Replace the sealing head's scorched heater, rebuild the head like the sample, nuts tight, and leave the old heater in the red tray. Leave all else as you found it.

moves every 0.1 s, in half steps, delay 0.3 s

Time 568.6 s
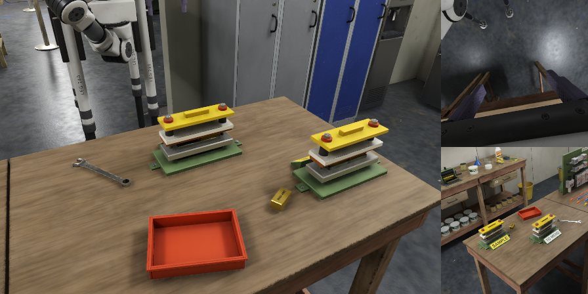C533 R454559551500600501588500547110e387544509

hold
B503500500
B511500500
B523500500
B535500500
B545500500
B554500500
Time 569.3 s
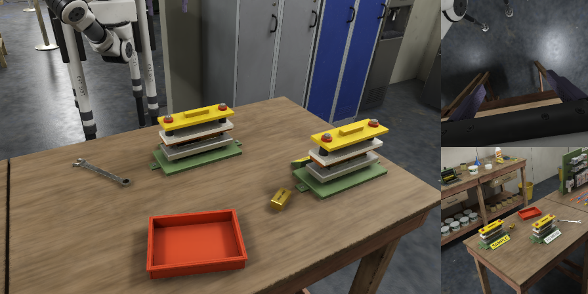C533 R455559549500600500588500547110e388544507

B561500500
B566500500
B568500500
B569500500
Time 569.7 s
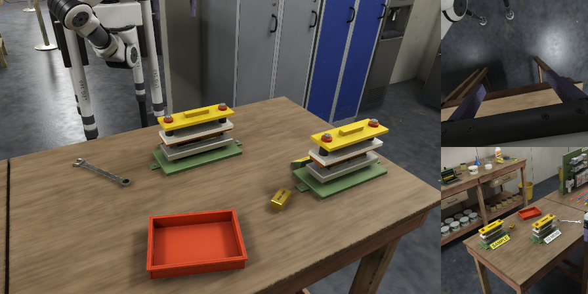C533 R464559531500600501588500547110e396544492

B568500500
B564500500
B559500500
B552500499
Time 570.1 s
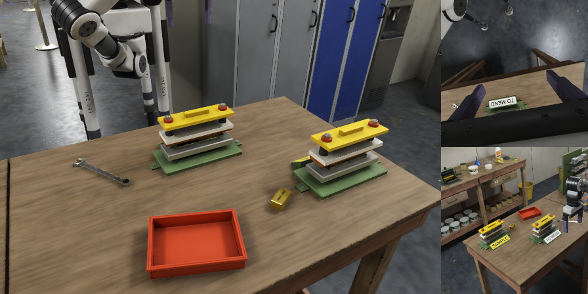C533 R478559506500600501588500547110e410544467

B543500499
B533500500
B522500501
B510500500
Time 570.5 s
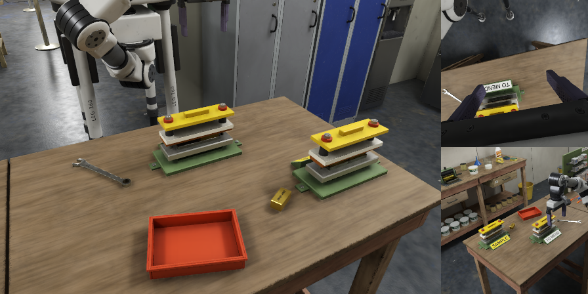C533 R489559484500600501588500547110e422544445

hold
hold
hold
hold
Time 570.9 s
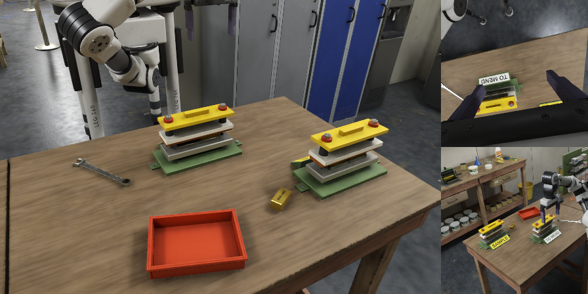C533 R493559477500600501588500547110e426544436

hold
hold
R497502482500500500460e488504500
R495506462498500499460e474506500
R490510435498500499460e456510499
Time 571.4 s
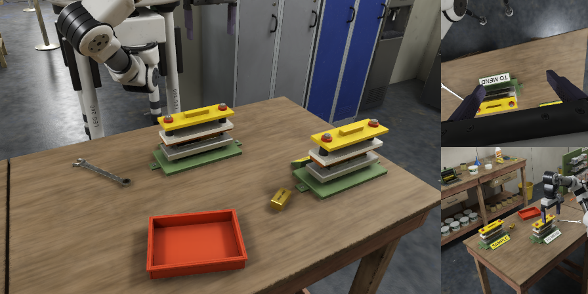C533 R493559478500600501588500547110e426544436

R488514416500500500460e448512501
R485518402500500500460e445514502
R484520396499500502460e450516502
R484522396499500502463e458518500
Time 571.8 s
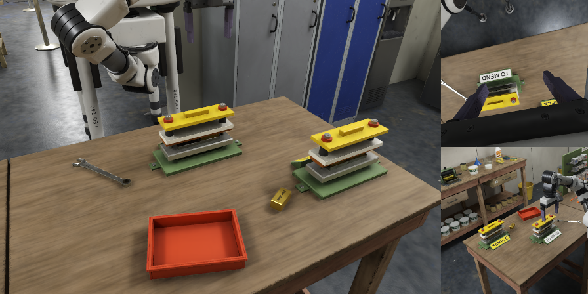C533 R492560470500600500588500547091e421545436

R485526397e467522496
R487530403498500499500e472526492
R488532413e478528489
R491532438e485524491
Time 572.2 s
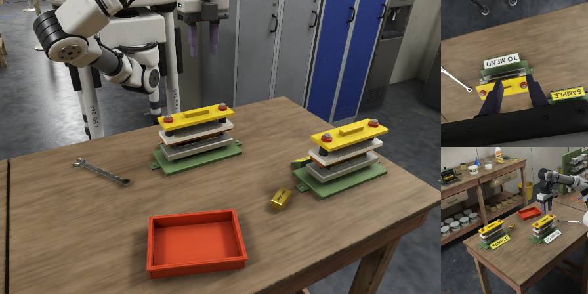C533 R489564449500600501588500547034e411549436

R494528464
R498516485
hold
hold
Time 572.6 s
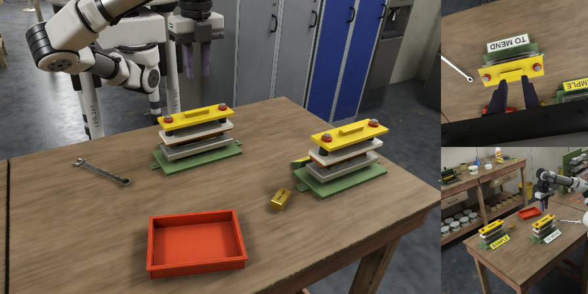C533 R486571432500600501588500547026e406554434

hold
hold
R495504497500526500500
R490506494500554500500
R486508492500580500500
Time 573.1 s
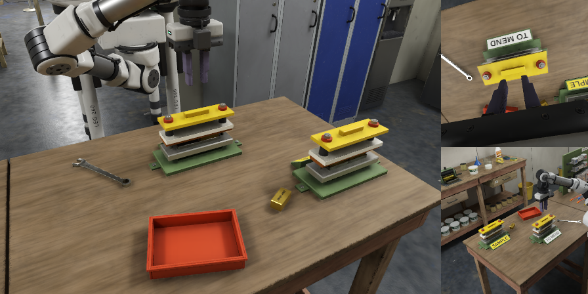C533 R486573430500600500588500547026e406556433

R486508492500596500500
R486508492501604498500e475474529
R486506492501606498500e483494513
R486508492498606499500e485498509
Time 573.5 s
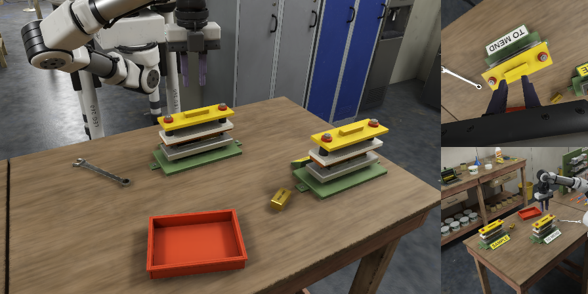C533 R484574429500600500599500515026e402552437

R486508492498606499500e486502508
R486508492500606500500e486506503
R486508492501606498500e486500508
R486510492500606500500e486500508
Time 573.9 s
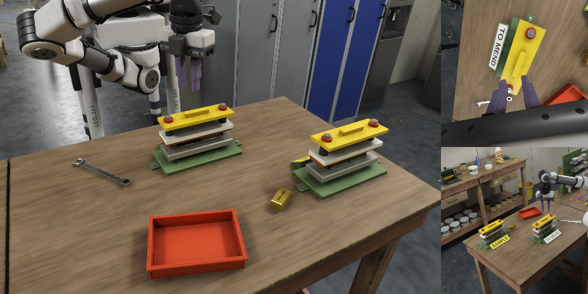C533 R481576427500600500582500443026e398549441

R485508493500606500500e487506502
R486510492500606500500e487502506
R487508490498606499500e487502506
R486508492498606499500e489506503
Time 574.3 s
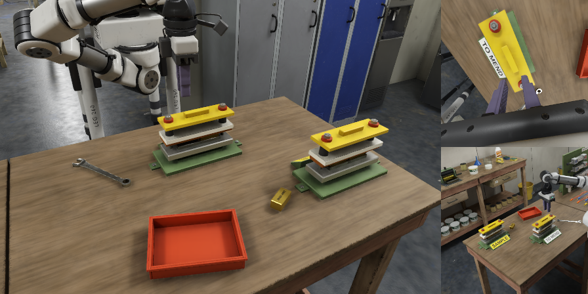C533 R478577425500600500520500402026e395549442

R486508492501606498500e486502508
R486510492501606498500e489502507
R488510493500606500500e489506503
R488510493500606500500e489502507
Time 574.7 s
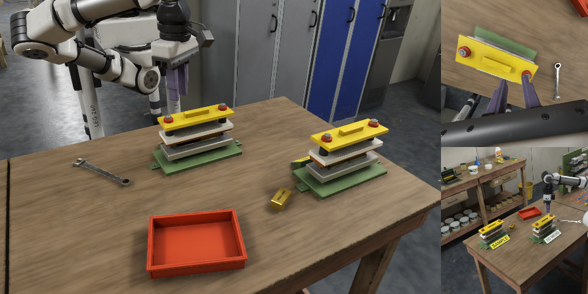C533 R476579423500600500446500416026e393550443

R486510492500606500500e490502505
R486510492500606500500e490508501
R488512493500600500500e491504504
R490514494500578500500e490504505
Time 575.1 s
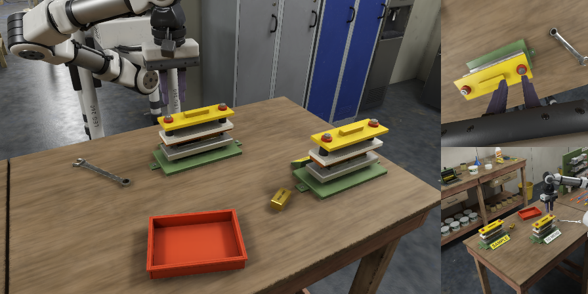C533 R473581422500600500403500476026e390551445

R491512495500552500500e491516495
R495508497500526500500e497518489
hold
hold
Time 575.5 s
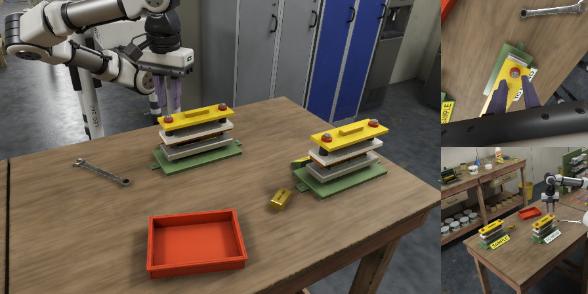C533 R470584420500600500410500543026e388552445

hold
R501512498
R501522498
R500528500
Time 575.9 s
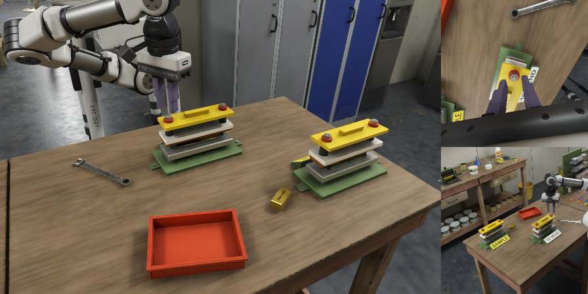C533 R470585420500600500415500553026e387554444

R498524499
R500514500
hold
R500500500
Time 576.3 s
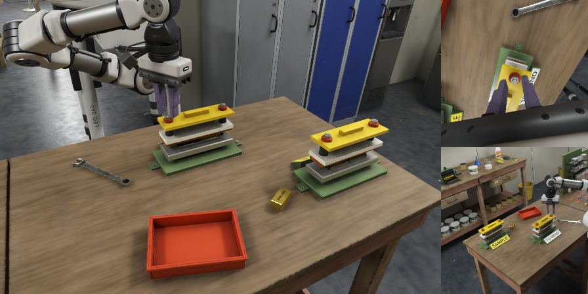C533 R470588420500600500415500553026e387555444

hold
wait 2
R500500500498500499474
hold
R500500500500500500500
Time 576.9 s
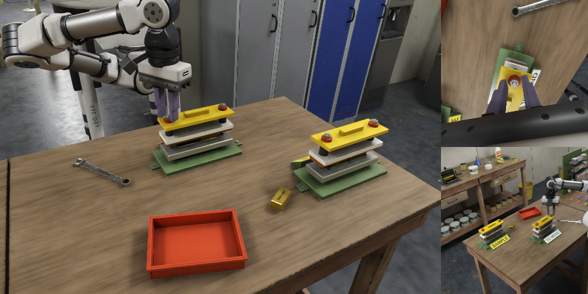C533 R470590420500600500415500553026e386556444

hold
hold
hold
R500500500500494500500
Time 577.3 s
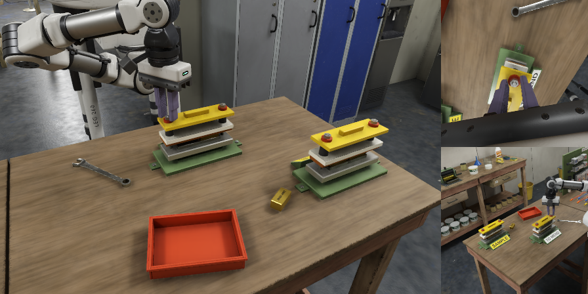C533 R470590420500600500415500553014e386556444

R500500500500482500500
R500500500500472500500
R500500500500468500500
R500500500500460500500
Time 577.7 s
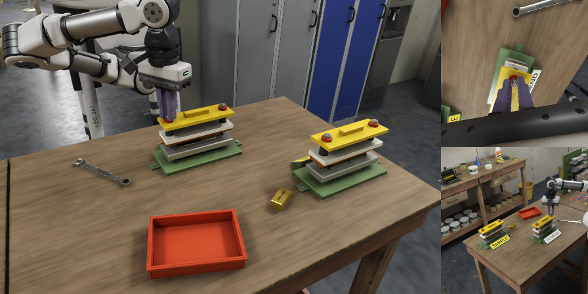C533 R470590420500600500414500551012e386556444

R500500500500446500500
R500500500500450500500
R500500500500472500500
hold
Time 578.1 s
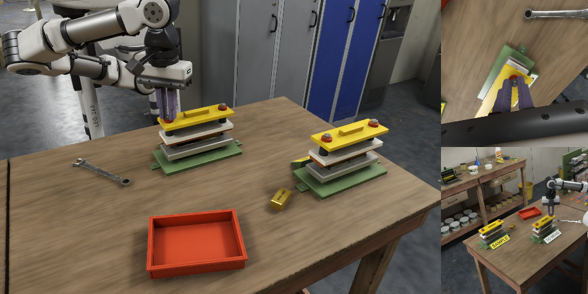C533 R470590420500600500404500526012e386560441

hold
R500500500499456502500e501502498
R500500500499410502500e500498500
R500500500499388502500e502504497
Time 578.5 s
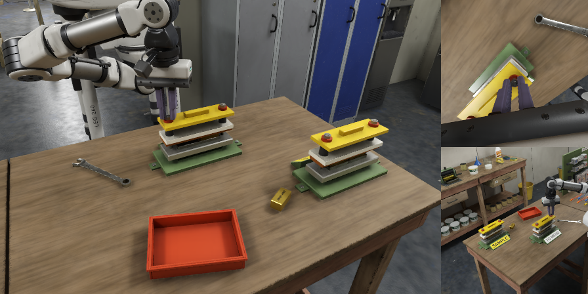C533 R470590420500600500400500509012e387563439

R500500500499388502500e500500500
R500500500499388502500e501496503
R500500500501388503500e501502498
R500500500501386503500e501502498
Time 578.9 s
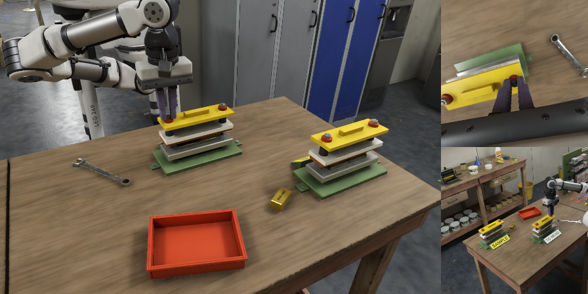C533 R470590420500600500413500450012e387563439

R500500500499386502500e499496502
R500500500500386500500e501502498
R500500500499388502500e501502498
R500500500499388502500e501496503
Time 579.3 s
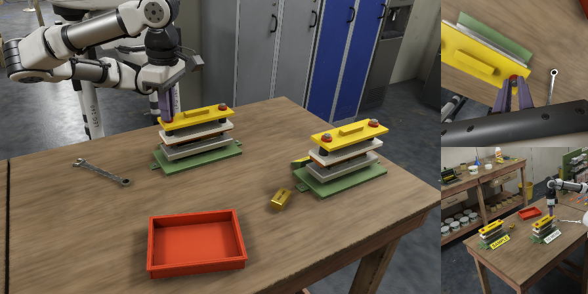C533 R470590420500600500477500403012e387564439

R500500500499388502500e501494503
R500500500499386502500e500498500
R500500500499386502500e500498500
R500500500501388503500e503500499
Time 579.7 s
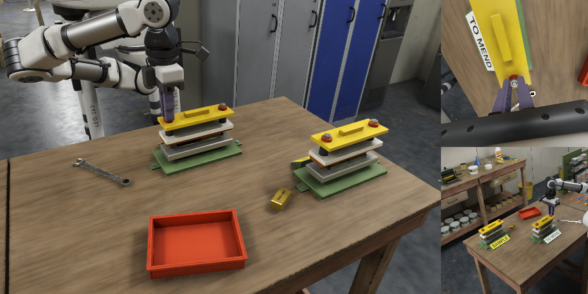C533 R470590420500600500554500416012e387563439

R500500500501388503500e503500499
R500500500501386503500e500498500
R500500500499386502500e500498500
R500500500499388502500e500500500
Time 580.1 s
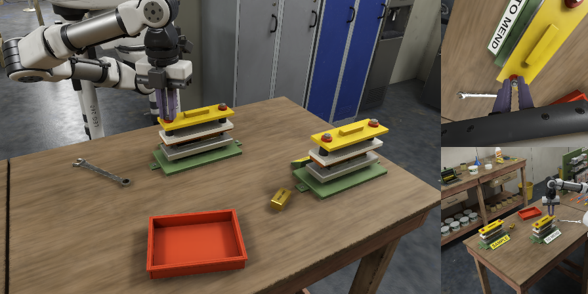C533 R470590420500600500598500481012e387563439

R500500500499388502500e505518489
R500500500499388502500e506514490
R500500500499394502500e506514490
R500500500499432502500
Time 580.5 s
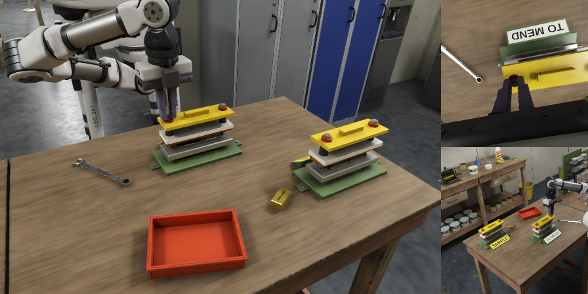C533 R470590420501600500581500559012e387563439

hold
R500500500499496502500
hold
R500500500500500500510
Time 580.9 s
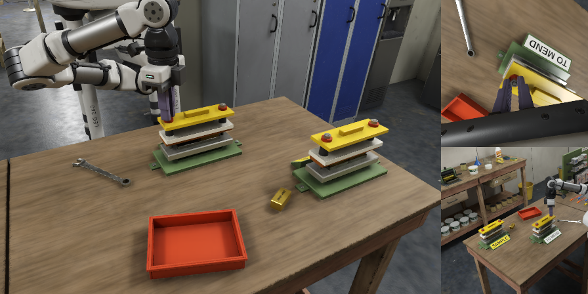C533 R470590420501600500533500594012e388567436

hold
hold
hold
R500500500500508500500
R500500500500544500500
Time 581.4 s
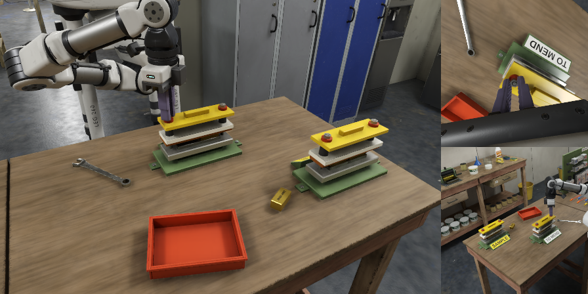C533 R470590420501600500533500594019e388567436

R500500500500584500500
R500500500500606500500e489444538
R500500500500612500500
R500500500501612498500e494458529
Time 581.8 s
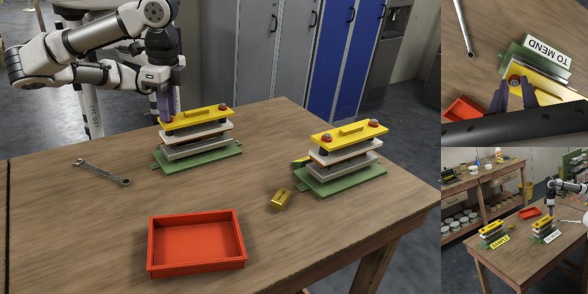C533 R470590420500600500544500590022e388566437

R500500500499612497500e496482514
R500500500499612497500e498496503
R500500500500612500500e500506496
R500500500500612500500e501496503
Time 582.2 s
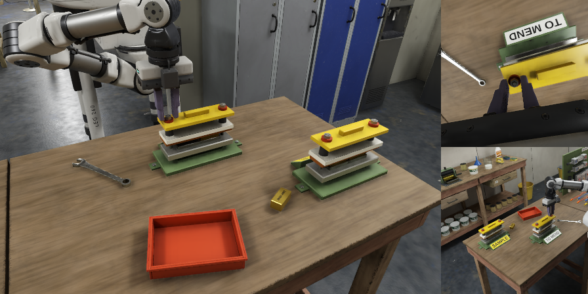C533 R470590420500600500595500532022e386555444

R500500500501612498500e500494504
R500498500499612497500e500502500
R500500500499612497500e500508496
R500502500500612500500e501502498
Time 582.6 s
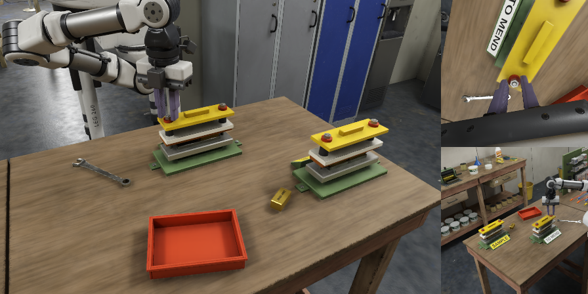C533 R470590419500600500589500454022e386555445

R500500500500612500500e500498500
R500500500500612500500e499498502
R500500500501610498500e498496503
R500500500501612498500e499498502
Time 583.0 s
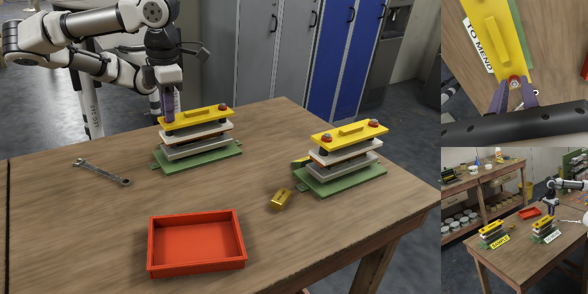C533 R470590420500600500528500404022e386555445

R500500500498612499500e499504497
R500500500498612499500e500508496
R500500500500612500500e501502498
R500500500501612498500e502498501
